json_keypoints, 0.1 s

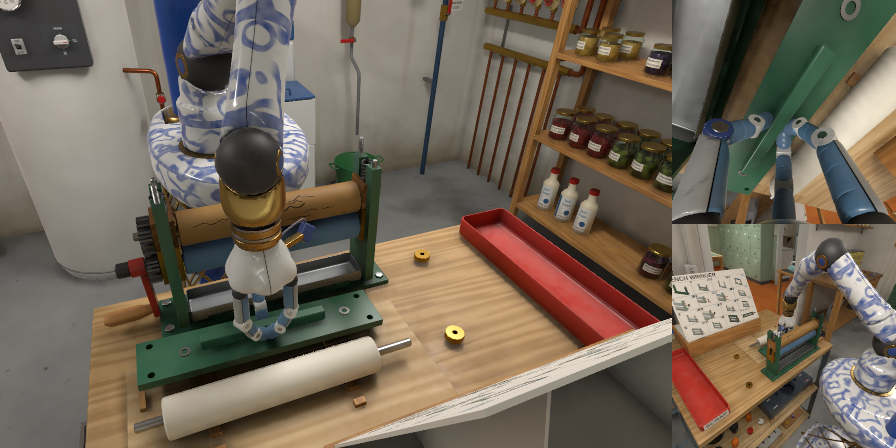R 540 -30 53, 4 0 -100, 100 0 4, 6, tips 0 -22 145, 3 3 147, -6 3 145. Base. Camera 987 -124 519, -77 34 -54, 39 92 2
{"arm": {"points": [535.7, -30.3, 172.7, 527.4, -29.9, 52.3, 553.5, -30.0, 53.3], "thumb": [0.0, -22.1, 145.4], "index": [3.4, 3.0, 146.6], "middle": [-5.7, 3.1, 145.2]}, "base": [0.0, 0.0, 0.000]}

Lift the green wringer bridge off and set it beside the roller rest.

{"arm": {"points": [533.6, -30.0, 163.4, 506.2, -29.5, 42.1, 571.0, -29.8, 44.9], "thumb": [0.0, 12.1, 123.1], "index": [-36.5, -21.0, 98.5], "middle": [32.2, -18.8, 103.0]}, "base": [0.0, 0.1, 0.000]}
